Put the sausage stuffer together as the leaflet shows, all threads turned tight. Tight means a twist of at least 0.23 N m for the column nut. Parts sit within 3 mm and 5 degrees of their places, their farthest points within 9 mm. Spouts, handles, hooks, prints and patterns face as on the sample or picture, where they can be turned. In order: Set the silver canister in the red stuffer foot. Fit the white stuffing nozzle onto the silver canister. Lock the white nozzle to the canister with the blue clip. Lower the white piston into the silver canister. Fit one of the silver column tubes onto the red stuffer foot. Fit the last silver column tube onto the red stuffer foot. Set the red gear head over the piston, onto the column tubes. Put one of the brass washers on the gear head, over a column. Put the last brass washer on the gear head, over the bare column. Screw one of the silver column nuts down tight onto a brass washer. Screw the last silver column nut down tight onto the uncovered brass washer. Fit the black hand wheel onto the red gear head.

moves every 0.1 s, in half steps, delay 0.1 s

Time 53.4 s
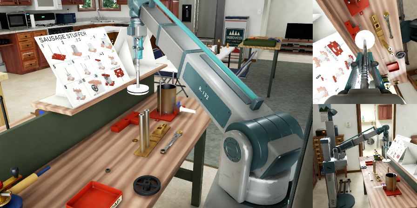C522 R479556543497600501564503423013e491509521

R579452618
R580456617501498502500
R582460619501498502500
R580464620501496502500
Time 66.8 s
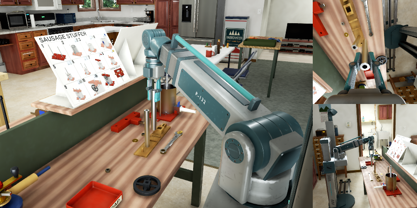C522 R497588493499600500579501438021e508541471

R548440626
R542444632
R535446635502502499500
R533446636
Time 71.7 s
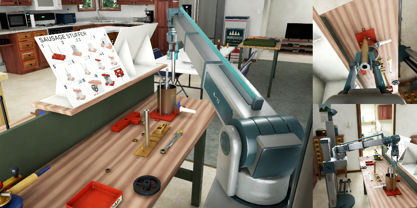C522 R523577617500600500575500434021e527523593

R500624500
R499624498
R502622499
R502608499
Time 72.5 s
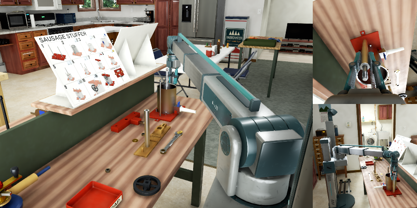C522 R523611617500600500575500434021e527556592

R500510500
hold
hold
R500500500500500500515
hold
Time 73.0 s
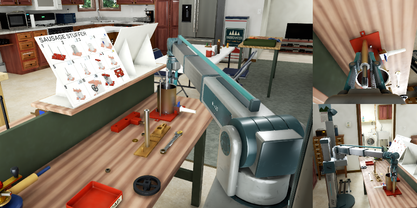C522 R523613617500600500575500434021e527558592

hold
hold
hold
hold
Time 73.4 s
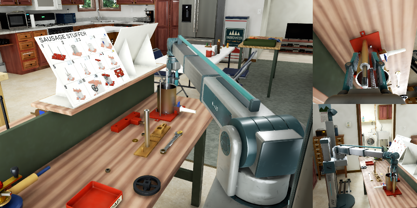C522 R523613617500600500575500434036e527558592

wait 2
R500484500
R500462500
R500430500
R499404498
R499388498
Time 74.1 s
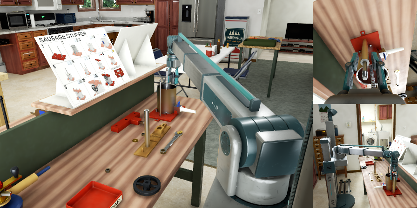C522 R523608617500600500575500434036e527554592

R498380494
R490388470500502500500
R482398443500504500500
R469416408500508500500
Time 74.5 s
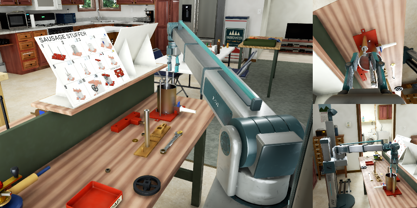C522 R523590616500600500575500434036e527538591

R461434385500510500503
R459454370500510500500
R456470362500508500500
R457482359500506500500
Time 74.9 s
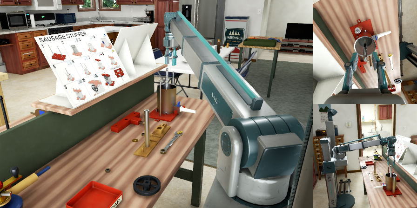C522 R517578599500600501572501430039e522527575

R457492356498506501500
R457498356
R459504355498504501500
R459508355500504500500
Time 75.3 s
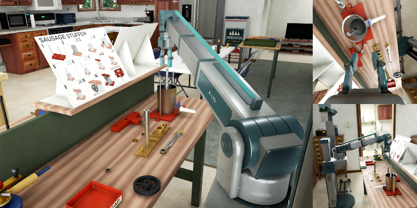C522 R510576576500600501569501428039e516526552

R460514357499504498500
R460514357
R460516357498504501503
R460516357
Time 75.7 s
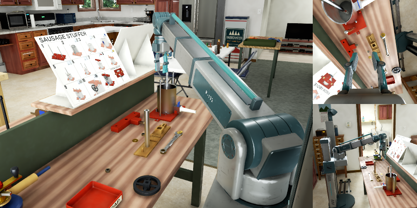C522 R504577553500600501568500426039e511528530

R460518357498504501500
R460520357500504500500
R460524357499504498500
R461530359500506500500
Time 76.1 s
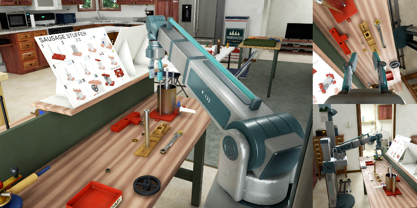C522 R497580530500600501566501425042e506531507

R463538362498508501500
R464554374498510501500
R470568391498510501500
R478570426
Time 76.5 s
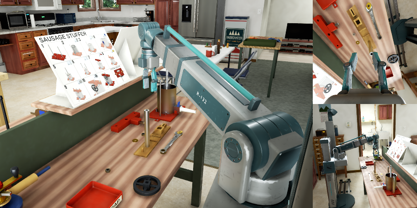C522 R491586507500600501563501422042e502537486

R488562460
R496540486500502500500
hold
R500506500
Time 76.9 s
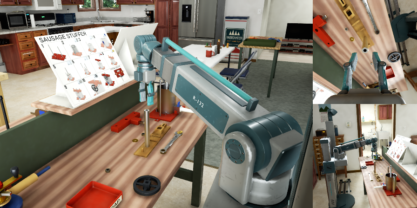C522 R488596498500600500561500421042e500546477

hold
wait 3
R500514500
R500528500
R500550500
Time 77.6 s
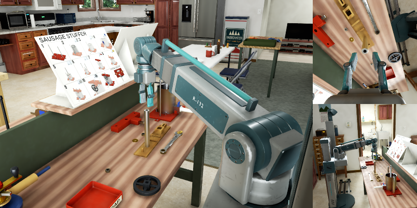C522 R488597498500600501560500420042e500547477

R500564500
R500568500
R500566500
R500552500
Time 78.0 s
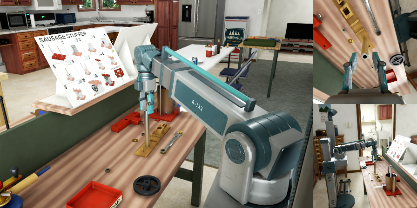C522 R488606498500600500560500420042e500554477

R500538500
R500522500
hold
hold
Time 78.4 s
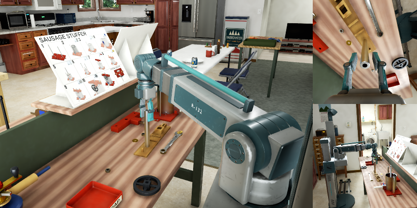C522 R488614498500600500560500420042e500560476

hold
R500500500498500501470
hold
hold
hold
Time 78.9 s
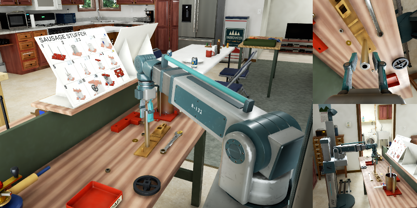C522 R488614498500600500560500420042e501561477

hold
hold
hold
hold
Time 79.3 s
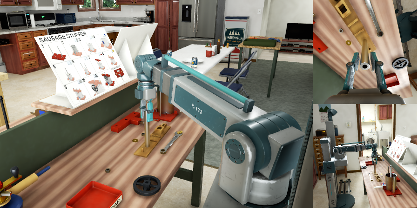C522 R488614498500600500560500420025e501561477

hold
hold
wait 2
R500484500
R501462502
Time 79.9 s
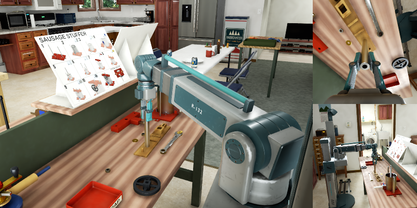C522 R488614498500600500560500420021e501561477

R502430503
R503404512
R507388533500502500500
R510384560
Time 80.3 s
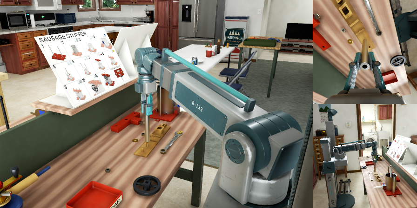C522 R488605498500600500560500420021e501553477

R516392587
R520402604500502500500
R523412616
R523416621
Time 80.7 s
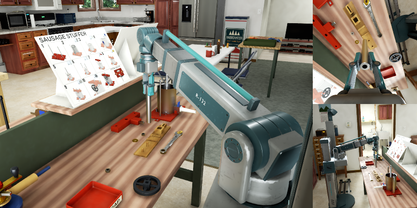C522 R490587510499600500560500420021e502538489

R525420624
R525422624502502499500
R525424624
R525426627
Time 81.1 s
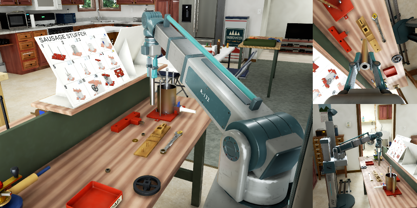C522 R494574530499600500559500419021e504526508

R525428627
R526428629
R526428629500502500500
R526434629
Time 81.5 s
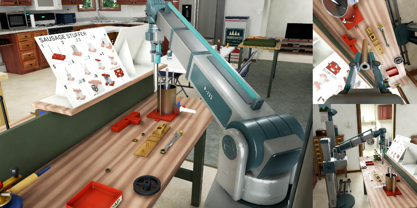C522 R498562550500600500558500419021e506515528

R524452630500504500500
R523476621500506500500
R516506587500506500500
R510526548
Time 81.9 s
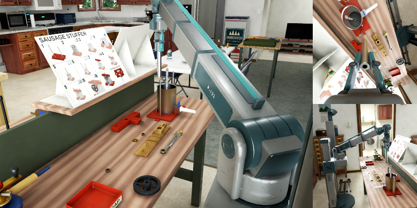C522 R502554571500600500557500418021e509506549

R504528517
hold
hold
hold
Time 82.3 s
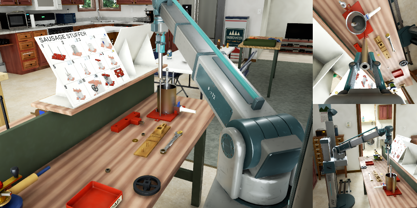C522 R504557577500600500555500417021e510509555

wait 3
R500502500
R498506501
R498508501
R498510501
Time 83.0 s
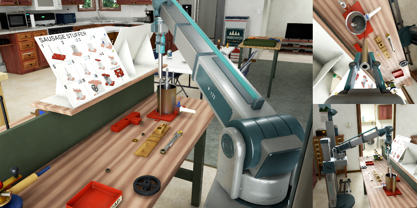C522 R504558577500600500555500417021e510510555

R500510500
R500510500
R500510500
R500510500
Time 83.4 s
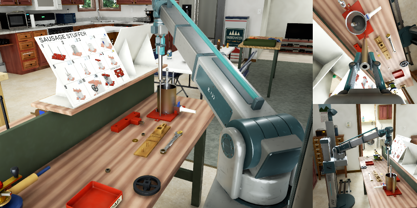C522 R504560577500600500555500417021e510511555

R500508500
hold
R500502500
hold
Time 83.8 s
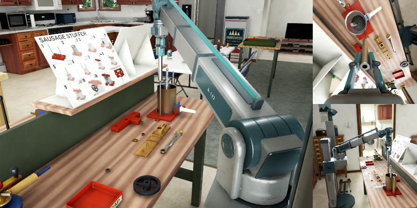C522 R504561577500600500555500417021e510512555

hold
R500514500
R500532500
R500564500
R500590500
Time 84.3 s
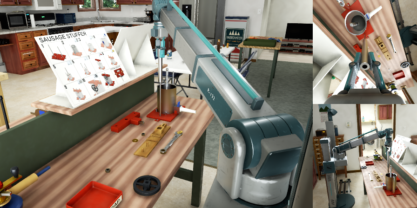C522 R504564577500600500555500417021e510514555

R500612500
R500620500
R500624500
R500624500
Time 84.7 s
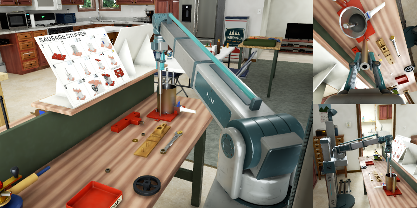C522 R503582577500600500555500417021e510529554

R500624500
R500620500
R500606500
R500588500
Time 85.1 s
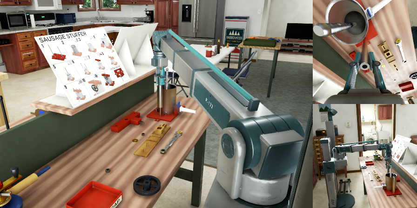C522 R504602577500600500555500417021e510547554

R500564500
R500544500
hold
R500510500
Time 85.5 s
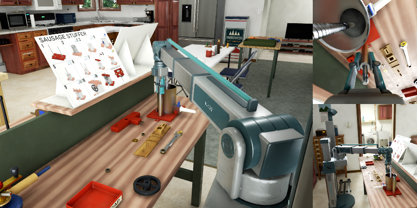C522 R504613577500600500555500417021e510558553

hold
hold
hold
R500502500500500500515
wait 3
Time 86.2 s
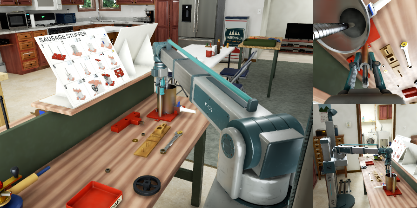C522 R504613577500600500555500417022e510559553

hold
hold
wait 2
R500482500
R500462500
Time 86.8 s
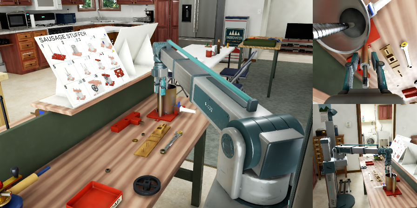C522 R504613577500600500555500417036e510559553

R500428500
R500404500
R500386500
R500384500500502500503
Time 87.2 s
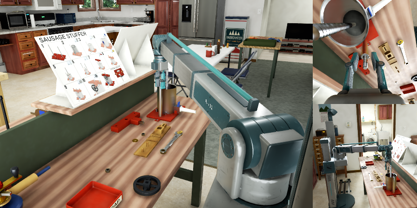C522 R504602577500600500555500417036e510551553

R498398497502514503500
R495418496504528509509
R490448492504540514500
R485476488505546516516
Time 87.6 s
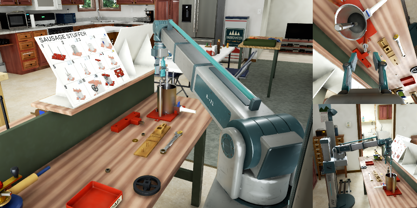C522 R503586577497600501548503412045e511536553

R470506476504548517500
R456532464504548517513
R446560457502548518500
R444582458503548519500
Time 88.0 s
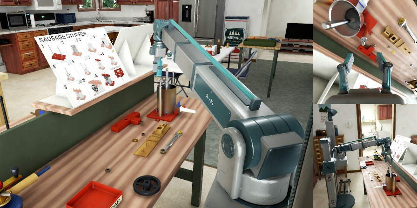C522 R498587573489599506523508403063e512535548

R446598461501548521500
R449604462500548522500
R448606464497548521500
R450604463497548521500
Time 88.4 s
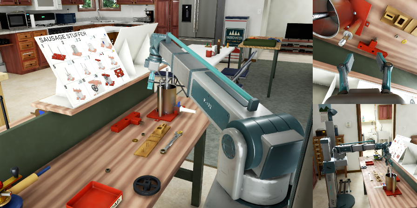C522 R489602567480597510495510401063e509549538

R451606465495546522500
R451606465495546522500
R451606468495542522500
R452604474496538519500
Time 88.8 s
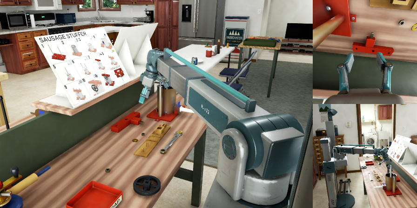C522 R481619561472595514468505405063e506565530

R461590484497526514500
R472570494
R484542501498506504500
hold
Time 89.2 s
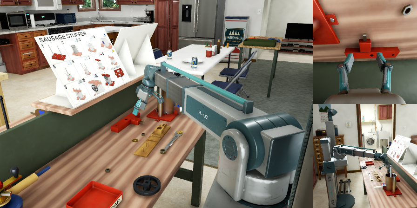C522 R475634558467593517455500411063e503579525

hold
R500502500
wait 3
R497508502
R492520503
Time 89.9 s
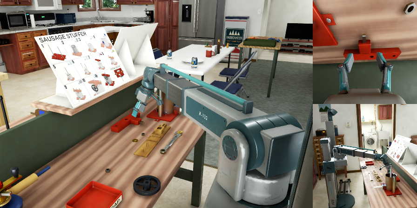C522 R475635559467593517454500411063e503582526

R485538507
R482550509
R480552510
R482550509
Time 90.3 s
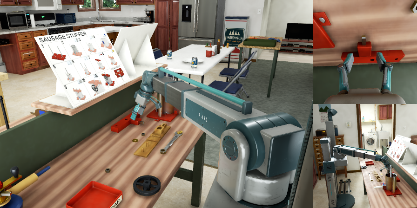C522 R472641560467593517454500411063e501586527

R485540507
R489528505
R495516503
hold
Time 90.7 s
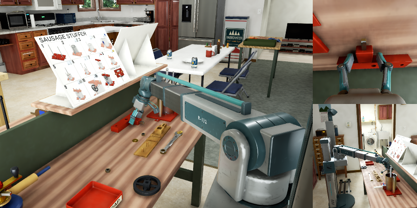C522 R470647561467593517454500411063e498592528

R500502500
R500500500500500500467
hold
hold
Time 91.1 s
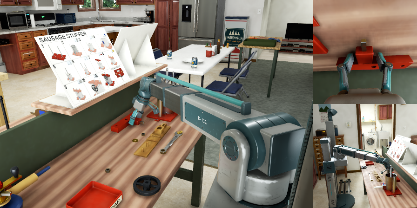C522 R470648561467593517454500411062e498593528

hold
hold
hold
hold
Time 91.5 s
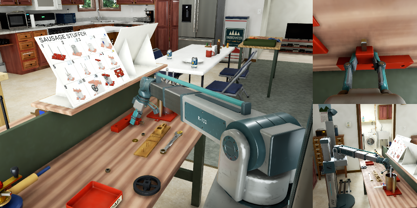C522 R470648561467593517454500411040e498593528

hold
R500484500
R502466499
R510430501
R521394503
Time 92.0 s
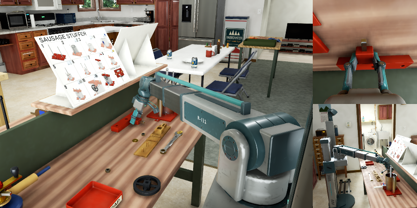C522 R470646561468593517454500411040e498592528

R541364504
R555358507
R562358508
R563364509
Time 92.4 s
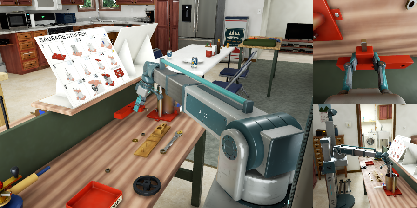C522 R476627562468593517454500411040e502576529

R563364509
R564366511501498502500
R565366513
R569368518
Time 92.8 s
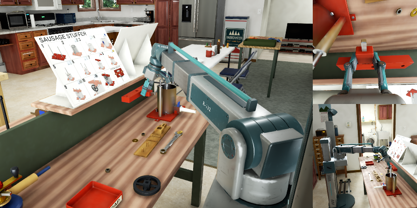C522 R486606564468593517455500411040e511558530

R570370524
R574374530
R578382540
R581392552
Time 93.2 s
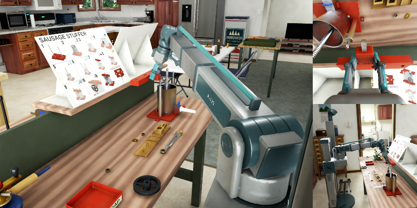C522 R498586568468593517455501411040e520541534

R584410572500500504500
R587428587
R587448601
R586468607
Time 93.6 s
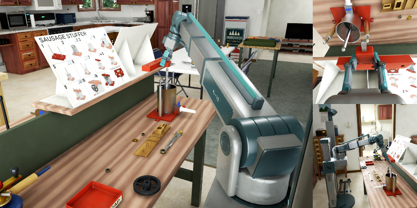C522 R511573579468593516455500410040e532528544

R578498602
R567524592
R545540562
R523540533
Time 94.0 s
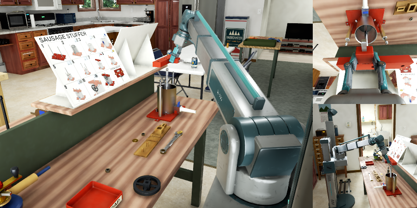C522 R524574596468593517455500411040e543526560

R507526507
hold
hold
hold
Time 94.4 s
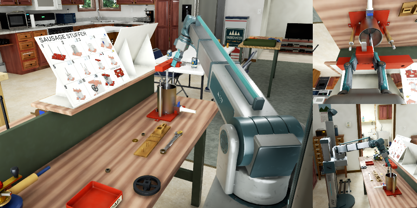C522 R525580599468593517455501411040e545532564

hold
R501490497500500504500
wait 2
R502492499499500506500
hold
R501494497
R501496497500500504500
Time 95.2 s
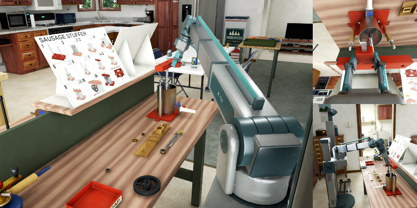C522 R525580599467593517455500411040e546532565

R501500497
R501502497
R501506497499498506500
R502506496
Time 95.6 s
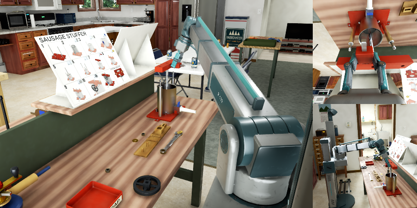C522 R525581599467593517455500411040e546533564

R502506496
R503506498500500504500
R502506499
R502506499
